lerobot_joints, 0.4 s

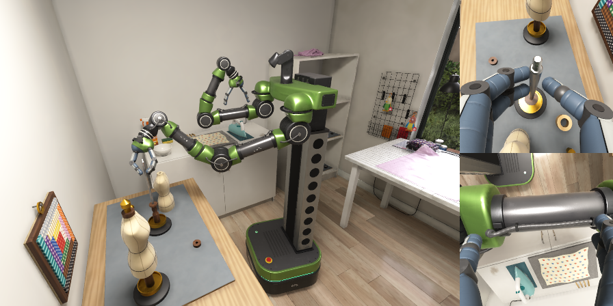R joints 2 79 131 1 110 -1, 252 -230 1283, 0 0 -100, 100 0 0, 126, tips 0 -75 146, 12 74 147, -12 74 147. L joints -9 64 71 -39 -90 155, 770 279 1151, 0 70 -71, 100 0 0, 13, tips 0 15 145, 12 -14 146, -12 -15 146. Torso joints 485. Base. Camera 575 1137 1599, -17 -89 -43, -98 21 -5
{"right_j1.pos": 2.0, "right_j2.pos": 78.8, "right_j3.pos": 131.1, "right_j4.pos": 1.4, "right_j5.pos": 110.2, "right_j6.pos": -1.0, "right_grip.pos": 100, "right_thumb_x.pos": 0.0, "right_thumb_y.pos": -74.8, "right_thumb_z.pos": 145.6, "right_index_x.pos": 11.5, "right_index_y.pos": 73.6, "right_index_z.pos": 146.7, "right_middle_x.pos": -11.5, "right_middle_y.pos": 73.6, "right_middle_z.pos": 146.7, "left_j1.pos": -9.0, "left_j2.pos": 64.1, "left_j3.pos": 71.0, "left_j4.pos": -39.0, "left_j5.pos": -89.8, "left_j6.pos": 155.2, "left_grip.pos": 10, "left_thumb_x.pos": 0.0, "left_thumb_y.pos": 15.4, "left_thumb_z.pos": 145.0, "left_index_x.pos": 11.5, "left_index_y.pos": -14.4, "left_index_z.pos": 146.3, "left_middle_x.pos": -11.5, "left_middle_y.pos": -14.5, "left_middle_z.pos": 146.2, "t1.pos": 485.2, "forward.pos": 0.0, "left.pos": 0.0, "turn_left.pos": 0.0}

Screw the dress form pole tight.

{"right_j1.pos": 2.0, "right_j2.pos": 78.8, "right_j3.pos": 131.2, "right_j4.pos": 1.4, "right_j5.pos": 110.1, "right_j6.pos": -1.0, "right_grip.pos": 100, "right_thumb_x.pos": 0.0, "right_thumb_y.pos": -74.8, "right_thumb_z.pos": 145.6, "right_index_x.pos": 11.5, "right_index_y.pos": 73.6, "right_index_z.pos": 146.8, "right_middle_x.pos": -11.5, "right_middle_y.pos": 73.6, "right_middle_z.pos": 146.8, "left_j1.pos": -9.7, "left_j2.pos": 70.4, "left_j3.pos": 56.5, "left_j4.pos": -48.7, "left_j5.pos": -90.9, "left_j6.pos": 168.5, "left_grip.pos": 10, "left_thumb_x.pos": 0.0, "left_thumb_y.pos": 15.8, "left_thumb_z.pos": 145.1, "left_index_x.pos": 11.5, "left_index_y.pos": -14.6, "left_index_z.pos": 146.3, "left_middle_x.pos": -11.5, "left_middle_y.pos": -13.8, "left_middle_z.pos": 146.3, "t1.pos": 485.1, "forward.pos": 0.0, "left.pos": 0.1, "turn_left.pos": 0.0}
